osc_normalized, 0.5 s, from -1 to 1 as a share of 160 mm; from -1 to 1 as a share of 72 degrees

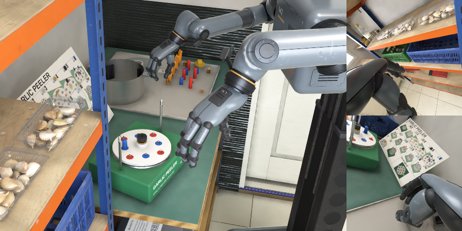R 457 -329 144, 4 2 -100, 95 32 5, 24, tips 17 27 123, 25 67 124, 6 67 124, -13 40 66. L 428 431 385, 0 -1 -100, -87 -50 1, 96, tips 17 13 122, 29 -106 123, 6 -107 125, -18 -107 121. Base. Camera 593 1201 958, -10 -83 -54, -99 10 3

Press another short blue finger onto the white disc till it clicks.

[-0.444, -0.738, -0.121, -0.003, 0.016, -0.139, 0.50, 0.000, 0.000, 0.000, 0.000, 0.000, 0.000, 0.000, 0.000, 0.000, 0.000, 0.000, 0.000, 0.000, 0.000, 0.000, 0.000, 0.000, 0.000, -1.00, 0.000, 0.000, 0.000, 0.000, 0.000, 0.000, 0.000, 0.000, 0.000, 0.000, 0.000, 0.000, 0.000, 0.000, 0.000]
